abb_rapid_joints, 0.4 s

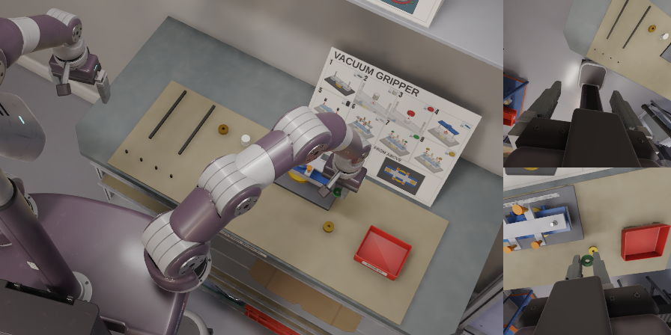R joints 40 52 17 79 0 32 -25, 413 -485 149, 0 0 -100, -25 -97 0, 23. L joints -8 1 27 103 0 49 7, 396 142 370, 0 0 -100, 0 -100 0, 94. Torso joints 921. Base. Camera -349 -407 1627, 46 9 -88, 25 -97 3
T_ROB_R: MoveAbsJ [39.9,52.2,16.9,79.1,-0.2,31.6,-25.1], vmax, fine, tool0;
T_ROB_R: g_MoveTo 23.1;
T_ROB_L: MoveAbsJ [-7.6,1.2,27.3,102.7,0.3,48.6,7.4], vmax, fine, tool0;
T_ROB_L: g_MoveTo 94.0;
Set_torso [920.7];
Set_base [0.0,0.0,0.0];

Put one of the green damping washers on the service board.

T_ROB_R: MoveAbsJ [51.6,45.9,21.4,87.7,-0.1,25.0,-36.9], vmax, fine, tool0;
T_ROB_R: g_MoveTo 18.2;
